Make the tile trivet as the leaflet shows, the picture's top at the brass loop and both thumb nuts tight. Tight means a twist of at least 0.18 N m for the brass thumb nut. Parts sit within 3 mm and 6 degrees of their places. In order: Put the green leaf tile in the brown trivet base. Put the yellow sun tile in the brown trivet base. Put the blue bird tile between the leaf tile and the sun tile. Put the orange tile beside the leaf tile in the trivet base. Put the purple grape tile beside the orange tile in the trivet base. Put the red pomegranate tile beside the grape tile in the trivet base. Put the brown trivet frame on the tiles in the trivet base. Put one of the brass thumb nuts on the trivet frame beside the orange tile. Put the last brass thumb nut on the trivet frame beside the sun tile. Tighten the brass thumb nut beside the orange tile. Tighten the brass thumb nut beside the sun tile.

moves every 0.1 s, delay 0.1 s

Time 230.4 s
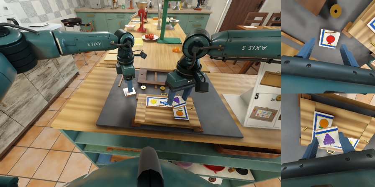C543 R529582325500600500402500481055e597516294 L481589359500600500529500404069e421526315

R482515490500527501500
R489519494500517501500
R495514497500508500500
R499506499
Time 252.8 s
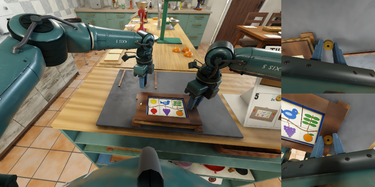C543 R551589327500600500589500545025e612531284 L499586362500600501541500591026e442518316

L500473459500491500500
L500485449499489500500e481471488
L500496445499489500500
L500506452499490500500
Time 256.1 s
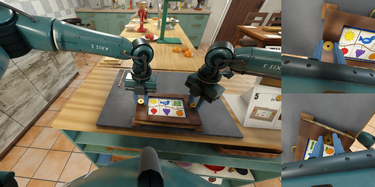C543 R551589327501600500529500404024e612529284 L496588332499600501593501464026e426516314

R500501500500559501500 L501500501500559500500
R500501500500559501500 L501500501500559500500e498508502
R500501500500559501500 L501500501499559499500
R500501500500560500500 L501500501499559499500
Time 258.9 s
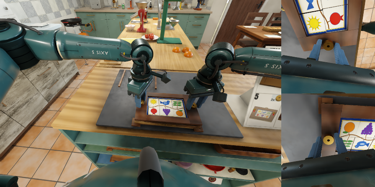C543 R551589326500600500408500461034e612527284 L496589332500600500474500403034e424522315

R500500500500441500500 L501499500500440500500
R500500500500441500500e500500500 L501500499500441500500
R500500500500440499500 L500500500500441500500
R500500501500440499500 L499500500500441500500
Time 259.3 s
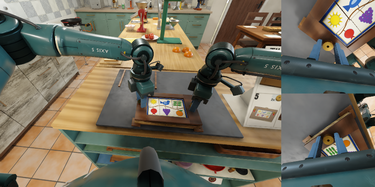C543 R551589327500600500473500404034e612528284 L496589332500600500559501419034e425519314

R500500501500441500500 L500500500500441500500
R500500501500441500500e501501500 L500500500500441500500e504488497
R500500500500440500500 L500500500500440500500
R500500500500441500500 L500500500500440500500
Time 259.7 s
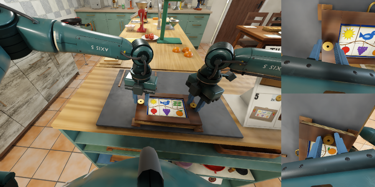C543 R551590327500600500557500418034e612530284 L496589332500600501600500495034e426515313

R500500501500440500500 L500500500500440500500
R500500500500441500500e500500500 L500500500499441501500
R499500500501441500500 L500500500499441500500
R499500500501441499500 L500500500500441500500e506486495
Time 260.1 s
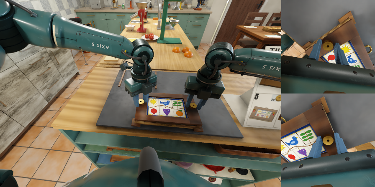C543 R551590327500600500600500494034e612531284 L496589332500600500566500575034e428511312

R500500500500448499500 L500500500500448500500
R500500500500460500486 L500500500500460500486
R500500500500492500500 L500500500500492500500
R500500500500526500500 L500500500500526500500
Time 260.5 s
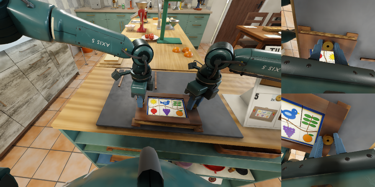C543 R551589327500600500590500543026e612532284 L496589332500600500521500598027e430507311

R501500500500547500500e499495500 L500500500500547500500
R501500500500556500500 L500500500500556500500
R500500500500559500492 L500500501500559500500
R500500500500559501500 L500500501500559500490
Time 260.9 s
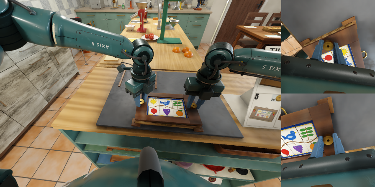C543 R551589327501600500595499467025e612530284 L496589332499600500584500555026e427512312

R500500500500560501500e500496499 L500500501500560500500
R500500500500560501500 L500500501500560499500
R500500500500560501500 L500500501500559499500e497507502
R500500500500560501500 L500500501500560500500
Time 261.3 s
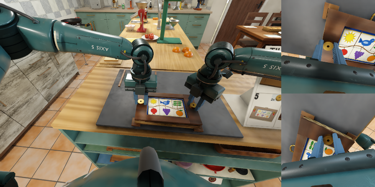C543 R551589327500600500534500406025e612529284 L496589332499600500595501470026e426517314

R500500500500560500500 L501500501500560500500
R500500500500559500500e500496499 L501500500500559499500
R500500500500560500500 L501500500500560499500
R500500500500560500500 L500500500500560499500
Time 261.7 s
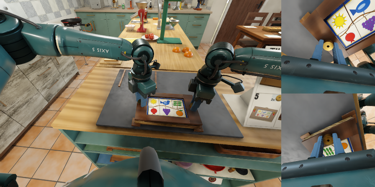C543 R551589326500600500448500415025e612528284 L496588332499600500536501407026e425521315

R500500500500560501500 L500500500500560499500e498505501
R500500500500559501500 L500500500500559499500
R500500500500559500500e499495500 L500500500500559500500
R500500500500559500500 L500500500500560500500
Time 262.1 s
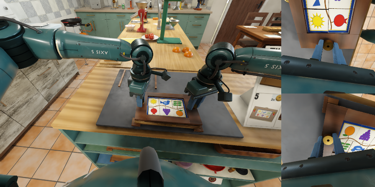C543 R551589326500600500401500487025e612527284 L496589332500600501450500414026e424524315

R500500500500560500500 L500500500500560500500
R500500500500560500500e498496501 L500500500500560500500
R500500500500559500500 L500500500500559500500
R500500500500560500500 L500500500500560500500
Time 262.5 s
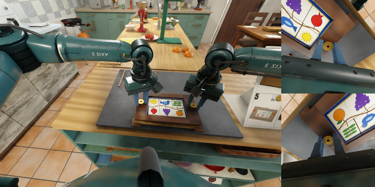C543 R551590326500600500420500560025e612526284 L496589332500600500403500474026e424526316

R500500500499560500500e499495500 L500500500500560500500e500503500
R500500500500559501500 L500500500500558500500
R500500500500553500500 L500500500500553500500
R500500500499543500500 L500500500500543500500
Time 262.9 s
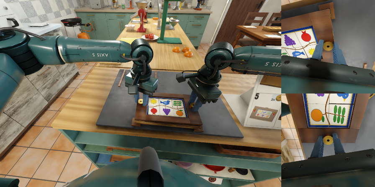C543 R551589327500600500504500600025e611524284 L496589332499600500423499564026e423529316

R500500500500525500500 L500500500500525500500
R500500500500509500504 L500500500500509500500
hold
hold
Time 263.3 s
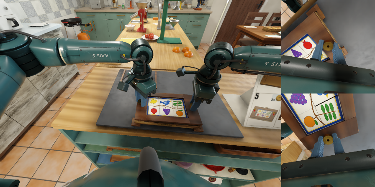C543 R551589327501600500527500596025e611524284 L496589332499600500440499580026e423529316

hold
hold
R500500500500482500515 L500500500500482500514
R500500499500464500509e500500500 L500500500500463500508
R500500499500451500500 L500500500500451500500
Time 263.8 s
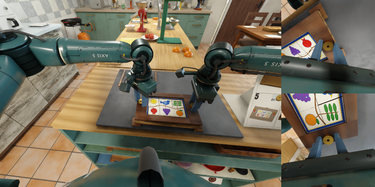C543 R551590326500600500501500600034e611524284 L496589332499600500421499561038e423529316

R500500500500444500500 L500499500500445500500e501492499
R500500500500441500500 L500500500500441500500
R501500500500441500500 L500500500500441500500
R501500500500440500500e501501499 L501500500500440500500
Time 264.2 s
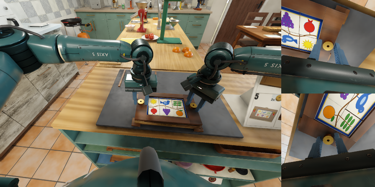C543 R551590326500600500425500566034e612526284 L496589332499600500402499480034e424526316

R500500500501441500500 L501500500500441500500
R500500500501441500500 L500500500500441500500e501493499
R501500500500441499500 L500500500500441500500
R501500500500440499500 L500500500500440500500
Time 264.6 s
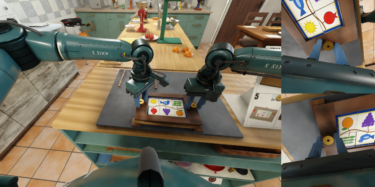C543 R551590326500600500401500483034e612527284 L496589332499600500453500412034e424524315

R500500500500440500500 L500500500500440500500e501491498
R500500500500440500500 L500500500500440500500
R500500501500441500500e500500500 L500499500500441500500
R500501501500440500500 L500500500500440500500
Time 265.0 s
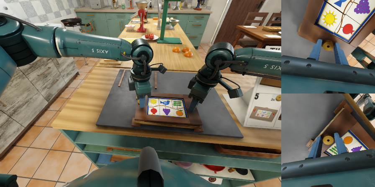C543 R551589326500600500443500418034e612529284 L496589332500600500530500405034e425521315

R500500501500441500500 L500500500500441500500
R500500500500441500500 L500500499500441500500
R500500500500440500500e500501500 L500500500500440501500e504488497
R500500500500440500500 L500500500500440501500
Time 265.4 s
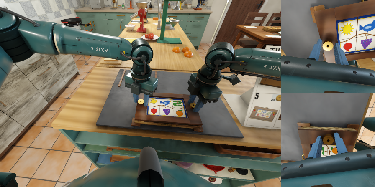C543 R551589327500600500537500407034e612529284 L496589332499600500596501473034e426516314

R500500501501440500500 L500500500500440500500
R500500501501441500500e500500500 L500500500500441500500
R499500500500440499500 L500500500500440500500
R499500500500440499500 L500500500500440500500
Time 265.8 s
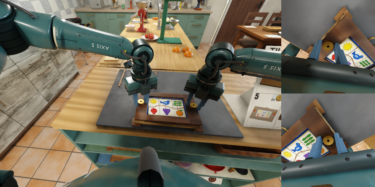C543 R551590327500600500596500471034e612530284 L496589332500600500581500558034e427512312

R500500500500441499500 L500500500500442500500
R500500500500448500500 L500500500500448500500
R499500499500460500486 L500500500500460500486e505489496
R500500500500492500500 L500500500500492500500
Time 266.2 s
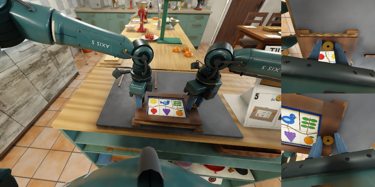C543 R550590327500600500589500545031e612532284 L496589332500600500519500598034e429508311

R500500500500525500500e499495500 L500499500500525500500
R500500500500547500500 L500500500500547500500
R500500500500556500500 L500500501500556500500
R500500500500559501492 L500500501500559500500
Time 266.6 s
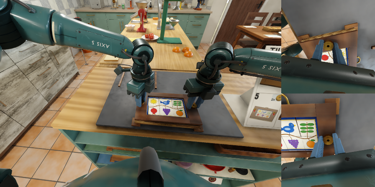C543 R551589327500600500599500489025e612530284 L496589332499600500570500572025e428511312

R500500500500560501500 L500500501500560500493
R501500500500560500504e499495500 L500500501500560500504
R501500500500560500500 L500500501500559500500
R501500500500560501500 L500500501500560499500e497507502
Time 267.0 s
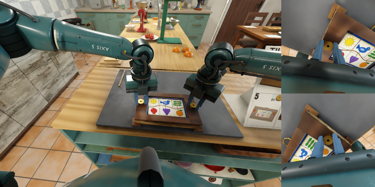C543 R551590327501600500553500415025e612529284 L496589332499600500600501491025e426516314

R501500500500559501500 L500500501500560499500
R500500500500560500500 L501500501500560499500
R500500500500560500500e499496500 L501500501500559499500
R500500500500560500500 L501500501500560499500
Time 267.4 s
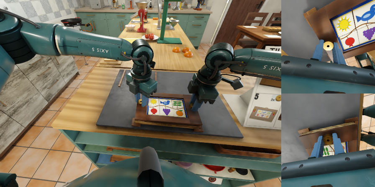C543 R551590327500600500468500405025e612529284 L496589332499600500555501417025e425520315

R500500499500559500500 L501500500500560499500
R500500499500559501500 L501500500500559499500e499505501
R500500499500561501500e500496499 L501500500500560499500
R500500499500560501500 L501500500500559500500
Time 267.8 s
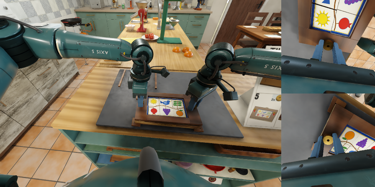C543 R551590326500600501406500465025e612527284 L496589332499600500470500405025e424523315

R500500499499560500500 L501500500500560500500
R500500499499559500500e498496501 L501500500500560499500
R500500500499560501500 L501500499500561499500
R500500500500560501500 L501500499500560500500
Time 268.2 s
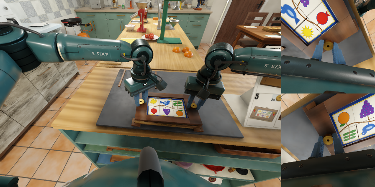C543 R551590326500600500414500551025e612526284 L496589332500600500407500463025e424526316

R500500500500560500500e499495500 L500500499500560500500e500503501
R500500500500560500500 L500500499500560500500
R500500500500559500500 L500500499500559500500
R500500500500553500500 L500500499500553500500
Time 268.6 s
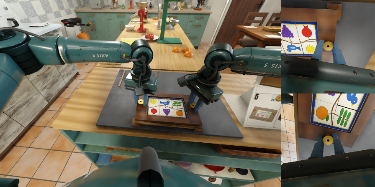C543 R551590326500600500485500599025e612525284 L496589332500600501413499549025e423529316

R500500500500541500514e499496500 L500500499500541500515
R500500500500508500509 L500500499499508500509
R500500500500475500500 L500500500500474500500
R500500499500454500500 L500500501500453500500e500494499
